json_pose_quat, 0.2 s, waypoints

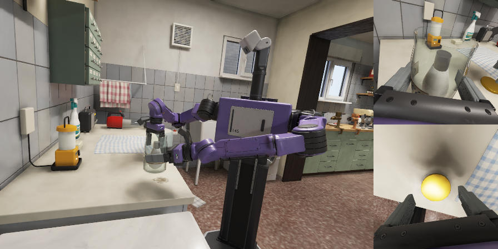R 270 -450 71, 0 0 -100, -27 -96 0, 94. L 491 -288 119, 23 -95 -23, -97 -23 0, 89. Camera 1074 127 373, -88 -43 -17, -45 89 9
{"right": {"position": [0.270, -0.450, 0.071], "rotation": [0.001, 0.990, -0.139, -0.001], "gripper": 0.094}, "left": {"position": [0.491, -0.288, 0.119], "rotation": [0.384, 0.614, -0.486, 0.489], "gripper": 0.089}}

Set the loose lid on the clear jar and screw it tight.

{"right": {"position": [0.265, -0.448, 0.044], "rotation": [0.001, 0.990, -0.139, 0.000]}, "left": {"position": [0.491, -0.288, 0.120], "rotation": [0.383, 0.613, -0.486, 0.490], "gripper": 0.075}}
